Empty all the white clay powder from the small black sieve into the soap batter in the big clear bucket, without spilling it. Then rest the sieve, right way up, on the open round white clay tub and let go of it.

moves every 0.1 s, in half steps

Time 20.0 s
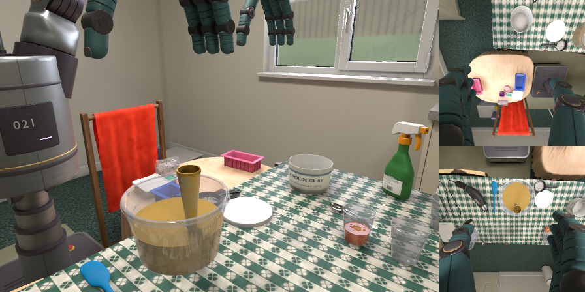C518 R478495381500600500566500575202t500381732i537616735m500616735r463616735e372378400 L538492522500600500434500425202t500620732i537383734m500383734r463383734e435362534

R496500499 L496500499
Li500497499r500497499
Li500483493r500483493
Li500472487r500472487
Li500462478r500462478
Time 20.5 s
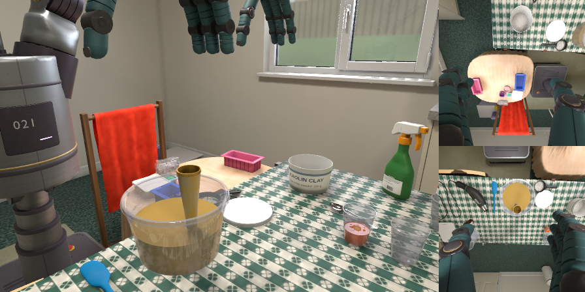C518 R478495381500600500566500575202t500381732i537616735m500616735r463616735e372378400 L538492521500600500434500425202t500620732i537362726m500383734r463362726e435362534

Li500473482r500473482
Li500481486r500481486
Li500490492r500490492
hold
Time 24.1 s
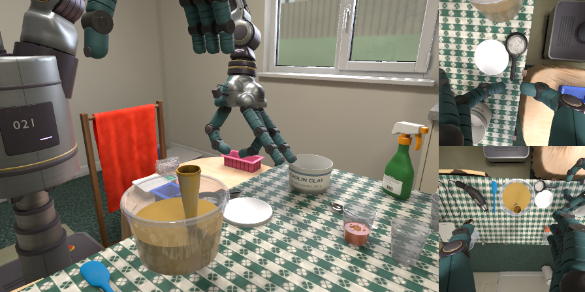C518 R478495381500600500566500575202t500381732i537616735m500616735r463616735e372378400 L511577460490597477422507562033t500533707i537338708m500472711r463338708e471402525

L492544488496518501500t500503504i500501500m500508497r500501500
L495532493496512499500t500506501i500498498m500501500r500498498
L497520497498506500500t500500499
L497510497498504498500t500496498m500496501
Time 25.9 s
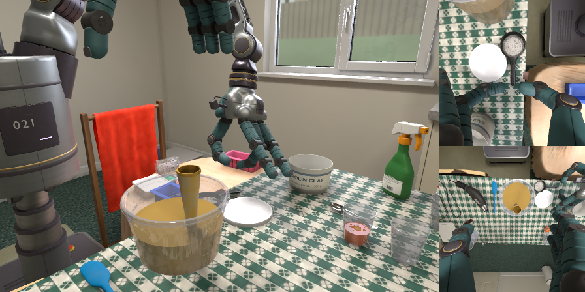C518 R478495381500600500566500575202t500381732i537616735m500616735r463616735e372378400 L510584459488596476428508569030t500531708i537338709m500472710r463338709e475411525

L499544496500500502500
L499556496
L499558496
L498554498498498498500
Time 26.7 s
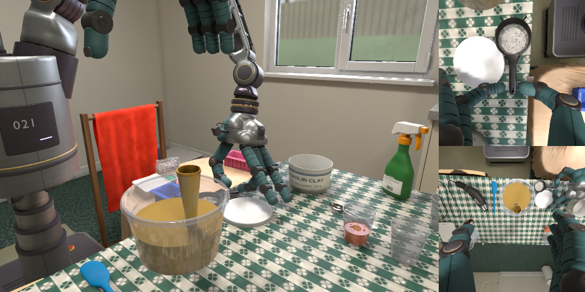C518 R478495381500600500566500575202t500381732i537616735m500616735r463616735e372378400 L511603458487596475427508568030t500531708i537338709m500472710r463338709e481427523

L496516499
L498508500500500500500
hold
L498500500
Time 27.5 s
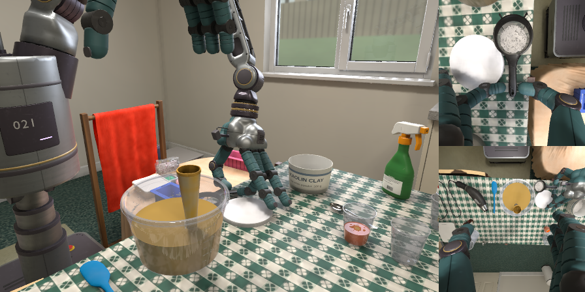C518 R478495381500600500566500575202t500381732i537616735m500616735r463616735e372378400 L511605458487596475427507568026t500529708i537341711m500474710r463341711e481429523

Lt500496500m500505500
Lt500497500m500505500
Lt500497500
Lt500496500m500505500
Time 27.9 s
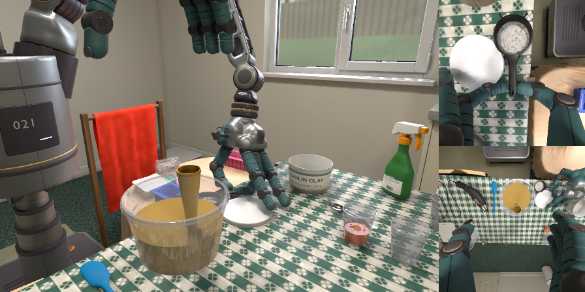C518 R478495381500600500566500575202t500381732i537616735m500616735r463616735e372378400 L511605458487596475427507568017t500525708i537343713m500480710r463343713e481429523

Lt500496500m500505500
L498502500t500500499m500500501
Lt500499498i500494495m500503498r500494495
Li500497498m500504497r500497498
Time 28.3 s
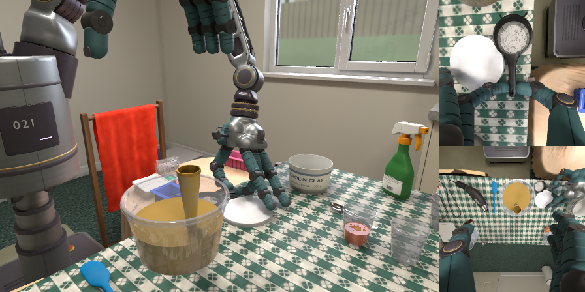C518 R478495381500600500566500575202t500381732i537616735m500616735r463616735e372378400 L511605457487596475427507568014t500524708i537343713m500482711r463343713e481429523

Lt500497499i500501500m500505498r500501500
Li500504503r500504503
Li500506504m500504499r500506504
Li500509507r500509507
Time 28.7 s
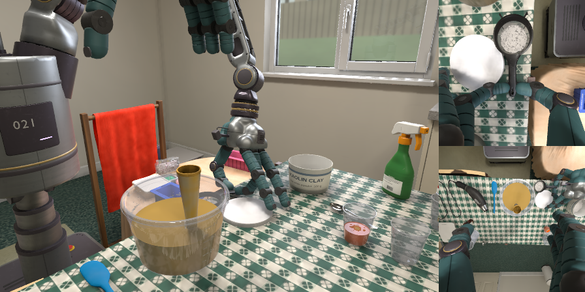C518 R478495381500600500566500575202t500381732i537616735m500616735r463616735e372378400 L511605458487596475427508568012t500523707i537344714m500483710r463344714e481429523

Li500509506r500509506
L496498501i500507505r500507505
L498492502
L497482503i500502501m500503499r500502502
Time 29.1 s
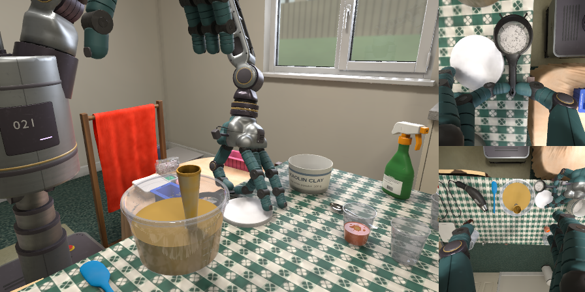C518 R478495381500600500566500575202t500381732i537616735m500616735r463616735e373378400 L511604458487596475427507568010t500522707i537354720m500484710r463353720e481428523

L499466504500498500500t500498500m500503499
L497450505t500497499m500503499
L497436505500496500500r500501500
L496426507502494502500m500504498r500500499
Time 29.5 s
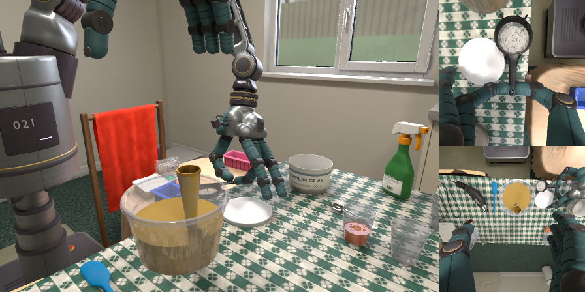C518 R478495381500600500566500575202t500381732i537616735m500616735r463616735e373378400 L511595459488596475426508567009t500522708i537355721m500484710r463355721e479420525

L494418507503494503500r500500499
L491414504503492505500
L488412497503492505500
L483414492503490505500e469438503
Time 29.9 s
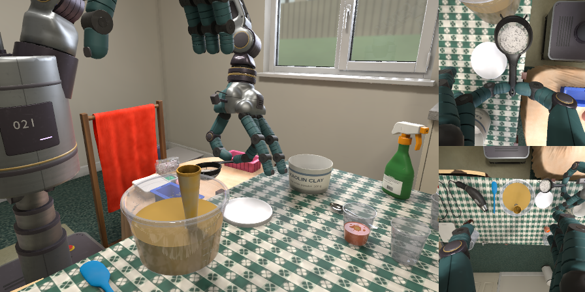C518 R478495381500600500566500575202t500381732i537616735m500616735r463616735e373379400 L509578460488596476422506562009t500522708i537355721m500484710r463355721e473405526

L481418486503488505500
L474428478503486505500
L472440467505484507500
L471458463505486507500
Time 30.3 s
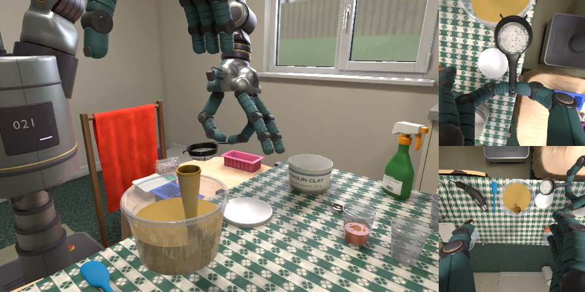C518 R478495381500600500566500575202t500381732i537616735m500616735r463616735e373379400 L505563455489596476416504554009t500522708i537355721m500484710r463355720e465393524

L473474464503488505500
L477488473502492502500
L483494482502494502500
L490498490
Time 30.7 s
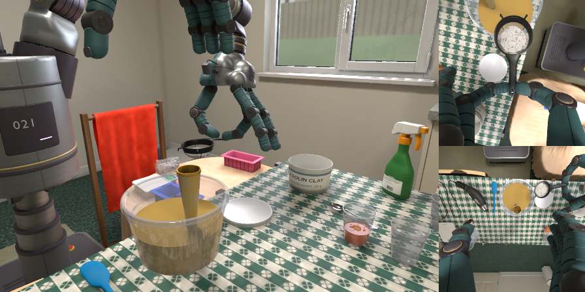C518 R478495381500600500566500575202t500381732i537616735m500616735r463616735e373378400 L501559450489597477412501548009t500522708i537355721m500484710r463355720e463389519

L495500497500500502500
L496500499
hold
hold
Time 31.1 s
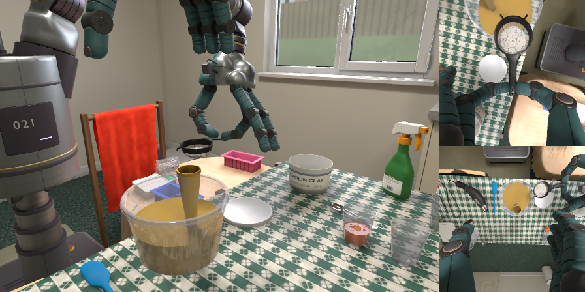C518 R478495381500600500566500575202t500381732i537616735m500616735r463616735e373378400 L501559449488597477412500548009t500522708i537355721m500484710r463355720e463389519

L488500499500494502500
L476502499501484504500
L456502495503472507500
L437502490505462507500
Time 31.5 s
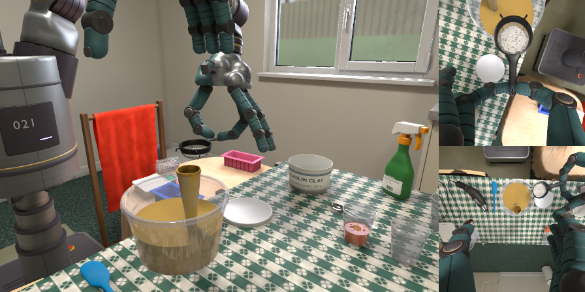C518 R479495381500600500566500575202t500381732i537616735m500616735r463616735e373378400 L497560449487596477408497538009t500522708i537355721m500484710r463355720e462388518

L420500483506452510500
L412500479508446512500
L410498472507444516500
L409500468507444516500
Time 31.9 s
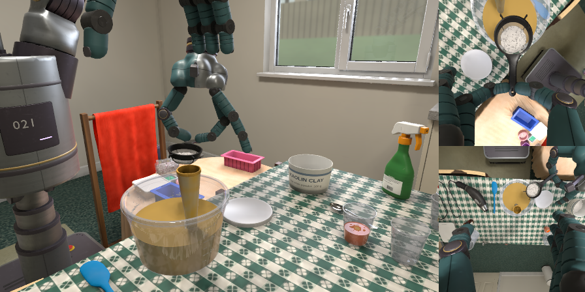C518 R478495381500600500566500575202t500381732i537616735m500616735r463616735e373379400 L480560444489596476401489501009t500522708i537355721m500484710r463355720e455381510

L412498461505446515500
L414498455504448517500
L418498452502448517500
L421498448502446517500
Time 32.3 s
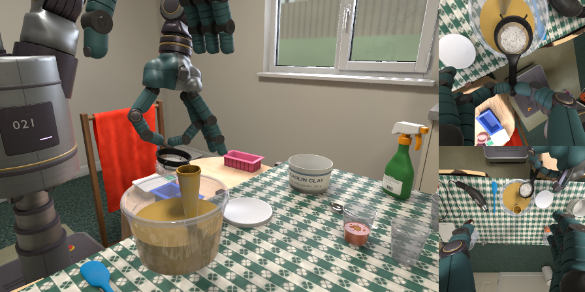C518 R478495381500600500566500575202t500381732i537616735m500616735r463616735e373379400 L463559435488596474410478462009t500522708i537355721m500484710r463355720e449377500

L422496442502446519500
L428494437500446518500
L432494434498446520500
L437492431497446522500
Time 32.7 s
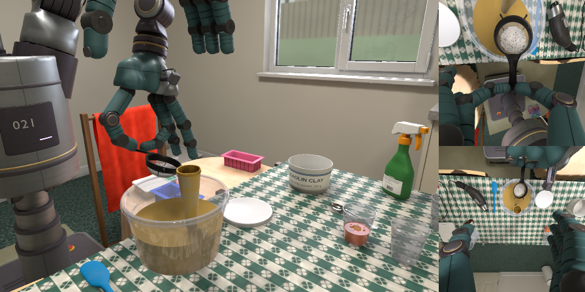C518 R478495381500600500566500575202t500381732i537616735m500616735r463616735e373379400 L449558423487595470436469430009t500522708i537355721m500484710r463355720e445376492

L446490429497446524500
L452488426495446525500
L459486426492446527500
L467482425492444529500
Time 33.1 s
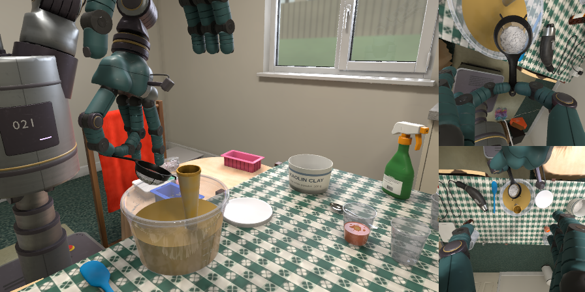C518 R478495381500600500566500575202t500381732i537616735m500616735r463616735e373378400 L439556408483591463474460412009t500522708i537355721m500484710r463355720e445378488

L479478426489444532500
L487476428487446534500
L501474437484446537500
L510470443481448541500e586570592
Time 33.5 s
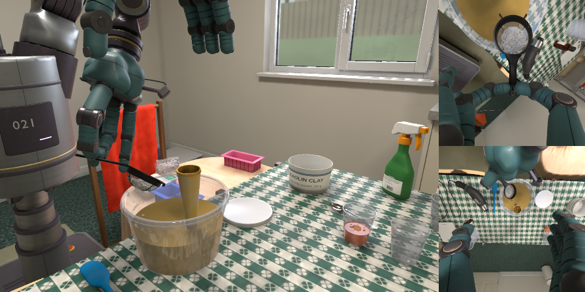C518 R478495381500600500566500575202t500381732i537616735m500616735r463616735e372378400 L435551393480585451520454413009t500522708i537355721m500484710r463355720e454384494

L522466456478450544500e583574600
L530464466474454546500e577576600
L540466478472460545500e568576601
L549468490470464545500
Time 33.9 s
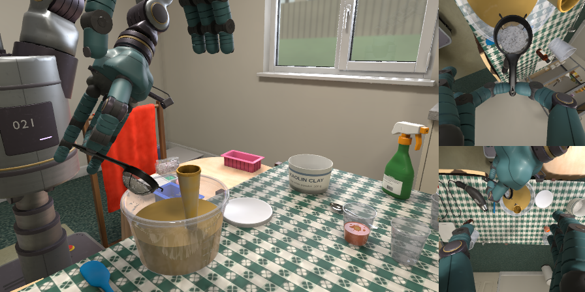C518 R478495381500600500566500575202t500381732i537616735m500616735r463616735e372378400 L440544384476570433561457433009t500522708i537355721m500484710r463355720e466396510

L550472505468470544500
L548472512466474542500
L546478522467480538500
L547480527466484536500
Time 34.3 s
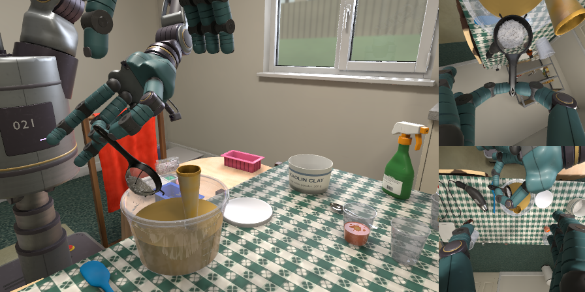C518 R478495381500600500566500575202t500381732i537616735m500616735r463616735e372379400 L449538386473548416583468455009t500522708i537355721m500484710r463355720e474408524

L548486535466486536500
L546488541464488535500
L543492546462490533500
L542494550461492528500
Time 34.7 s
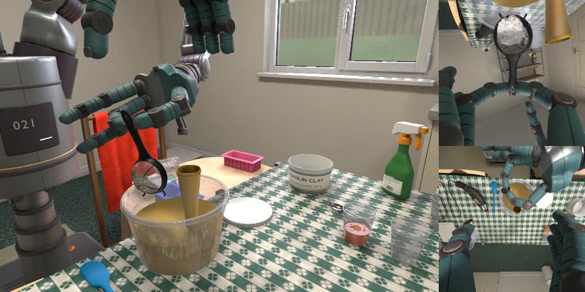C518 R478495381500600500566500575202t500381732i537616735m500616735r463616735e372379400 L459534393471521406593482468009t500522708i537355721m500484710r463355720e480425536

L542496552460494526500
L539500556458494526500
L537504557458496526500
L534508561456496523500
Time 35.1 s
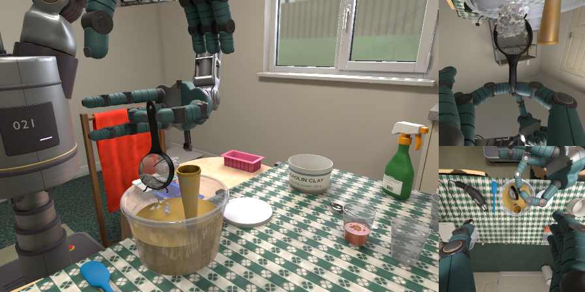C518 R478495381500600500566500575202t500381732i537616735m500616735r463616735e372378400 L467533403473491404596493474009t500522708i537355721m500484710r463355720e483447545

L532508560455498519500
L528512561453496519500
L525514556455496517500
L518516551458496513500
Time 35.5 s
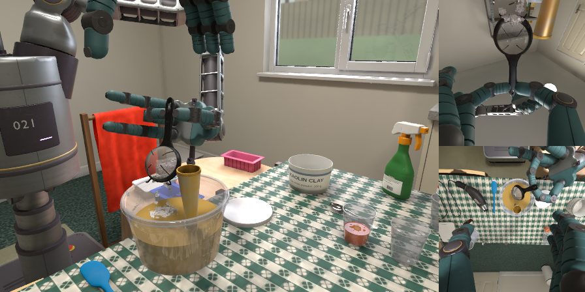C518 R478495381500600500566500575202t500381732i537616735m500616735r463616735e372378400 L473534415477461411597500475009t500522708i537355721m500484710r463355720e482474549

L513514542465496509500
L509510535472496506500
L505508526481496504500
L501504516487496503500
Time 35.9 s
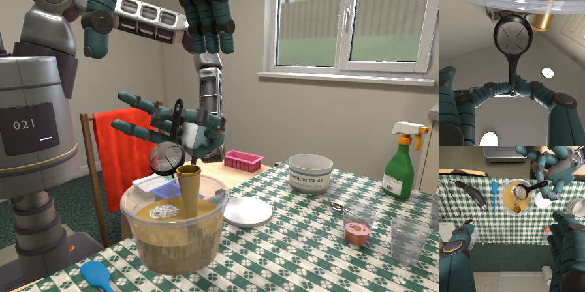C518 R478495381500600500566500575202t500381732i537616735m500616735r463616735e372379400 L476535422480444420597500475009t500522708i537355721m500484710r463355720e479490549

L498502508492496500500
hold
hold
hold
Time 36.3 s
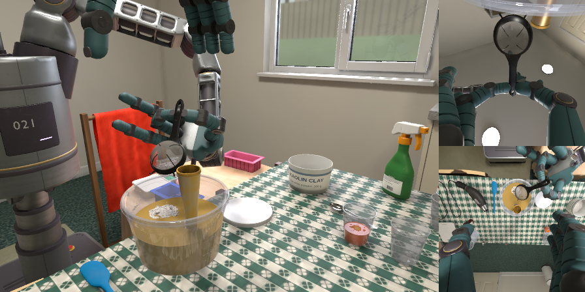C518 R478495381500600500566500575202t500381732i537616735m500616735r463616735e372379400 L476535423481441421597500477009t500522708i537355721m500484710r463355720e478493549

hold
hold
hold
hold
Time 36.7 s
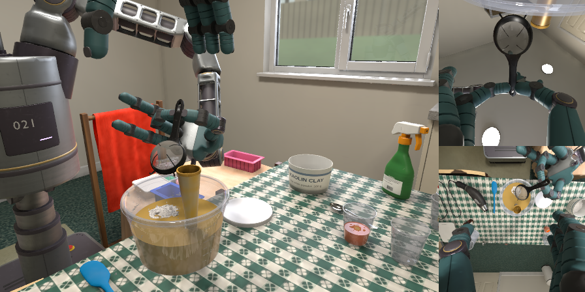C518 R478495381500600500566500575202t500381732i537616735m500616735r463616735e372379400 L476535423482441421597500477009t500522708i537355721m500484710r463355720e478493549

L500494500504500499500
L503488497511502498500
L511476494522504494500
L518466494528506492500
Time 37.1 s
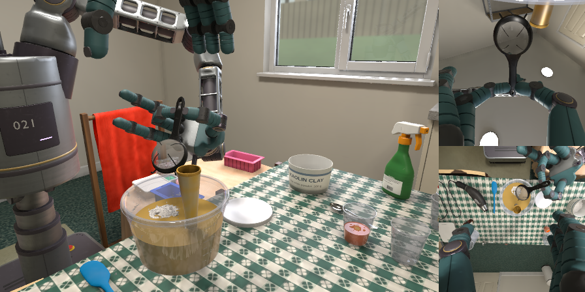C518 R478495381500600500566500575202t500381732i537616735m500616735r463616735e373379400 L477533422480447418597501476009t500522708i537355721m500484710r463355720e480486550

L526458493537506488500
L530456492542508487500
L536458493544510485500
L540462494544512485500t500498499m500505497r500500501
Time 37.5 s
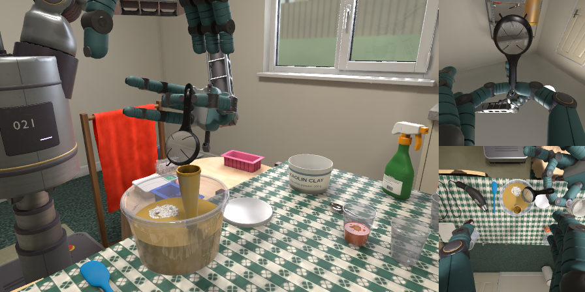C518 R478495381500600500566500575202t500381732i537616735m500616735r463616735e373379400 L483526420474472408596500472009t500522708i537355721m500484710r463355720e482455552

L544468495545512483500
L546474498545512483500e480358467
L549478500545512483500e476372460
L553484503545512481500e474384451
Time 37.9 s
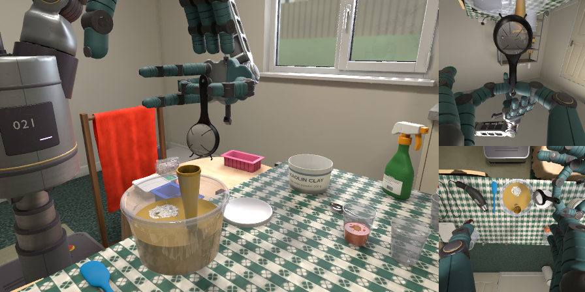C518 R478495381500600500566500575202t500381732i537616735m500616735r463616735e373379400 L493521420465504407594500465009t500522708i537355721m500484710r463354721e479426546

L558492506548514478500e472396441
L559498509548514476500
L565508514551514474500
L568518519551514472500
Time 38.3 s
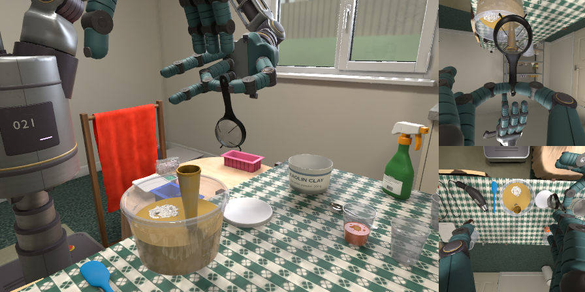C518 R478495381500600500566500575202t500381732i537616735m500616735r463616735e373378400 L505522423459539418590500456009t500522708i537355721m500484710r463354721e474408533

L572528526551516470500
L573540530552516468500
L574550536552516466500
L573560542550516466500
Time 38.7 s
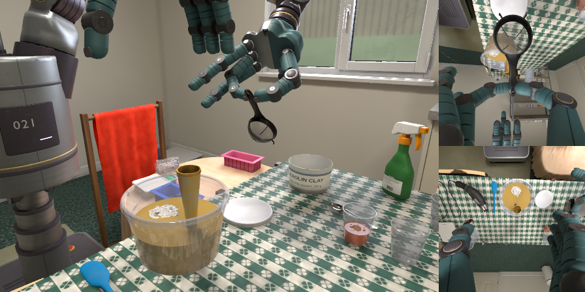C518 R479495381500600500566500575202t500381732i537616735m500616735r463616735e372378400 L521530430462572442584499445009t500522708i537355721m500484710r463355721e471403517

L570568548548516465500
L567574551547518463500
L562578552543518462500
L558582553541518462500
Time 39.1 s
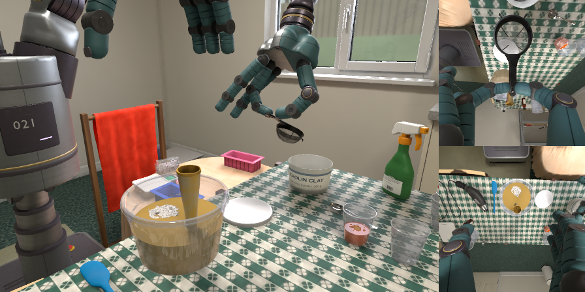C518 R479495381500600500566500575202t500381732i537616735m500616735r463616735e372378400 L536544441476592470576499435009t500522708i537355721m500484710r463355721e470405502

L554590555539516461500
L548592553537518463500e485518425
L540590552534518464500e485520429
L533582548530516467500
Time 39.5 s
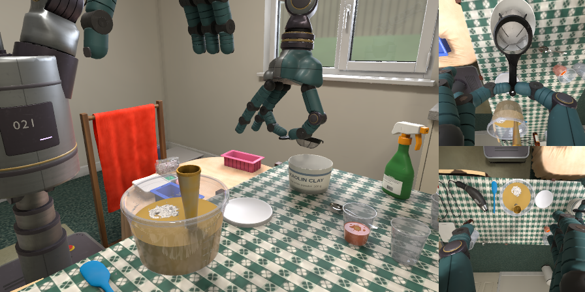C518 R478495381500600500566500575202t500381732i537616735m500616735r463616735e372378400 L548561452496600495567499426009t500522708i537355721m500484710r463355721e468409489

L520570539524514473500
L512558529519512478500
L504542519514510485500
L497530514508506490500
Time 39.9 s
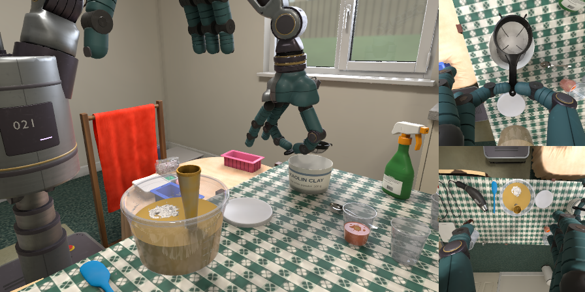C518 R478495381500600500566500575202t500381732i537616735m500616735r463616735e372378400 L553572459511599507560499420009t500522708i537355721m500484710r463355721e466412480

L496516507
hold
hold
hold
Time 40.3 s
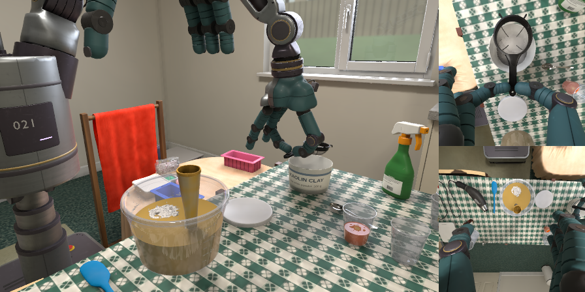C518 R478495381500600500566500575202t500381732i537616735m500616735r463616735e372378400 L553574460513599508559499420009t500522708i537355721m500484710r463355721e465412479

hold
hold
L494502501
hold
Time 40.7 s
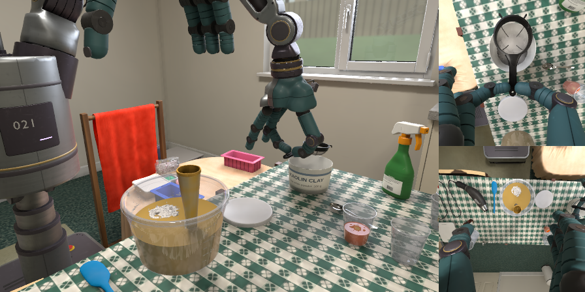C518 R478495381500600500566500575202t500381732i537616735m500616735r463616735e372378400 L553574460513599508559499420009t500522708i537355721m500484710r463355721e465412478

hold
hold
L498508502
L498516502498500498500
L498528500
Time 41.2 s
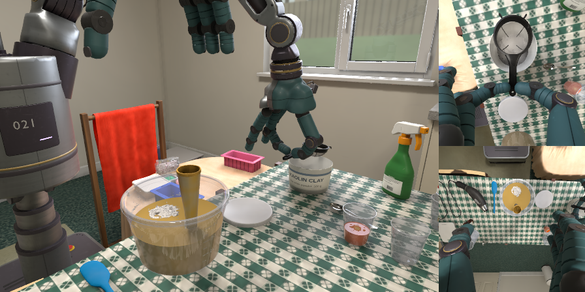C518 R478495381500600500566500575202t500381732i537616735m500616735r463616735e372378400 L553576460513599508559499420009t500522708i537355721m500484710r463355721e466413478

L498532500498502498500
L498532500498502498500
L500528502
L498524500
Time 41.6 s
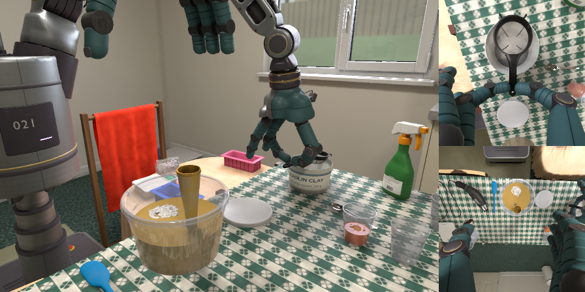C518 R478495381500600500566500575202t500381732i537616735m500616735r463616735e372378400 L553582460514599507559497419009t500522708i537355721m500484710r463355721e467417478

L496522499
L496516499
L498512500
L498508500
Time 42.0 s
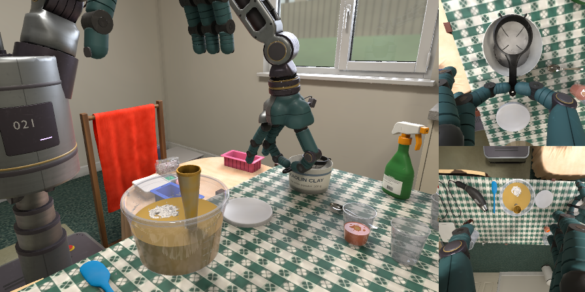C518 R478495381500600500566500575202t500381732i537616735m500616735r463616735e372378400 L553586460514599507559497419009t500522708i537355721m500484710r463355721e468420477

hold
hold
Lt500498500m500504498
L496504501t500499500m500501500
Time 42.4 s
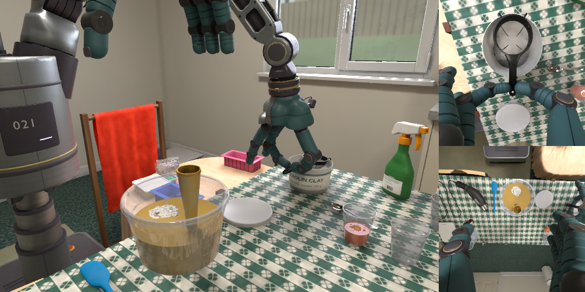C518 R478495381500600500566500575202t500381732i537616735m500616735r463616735e372378400 L553586460515599507559497419009t500522708i537355721m500484710r463355721e468420477

Lt500501500m500499500
Lt500502500m500498500
Lt500503500m500498500
L498500500t500503500m500497500
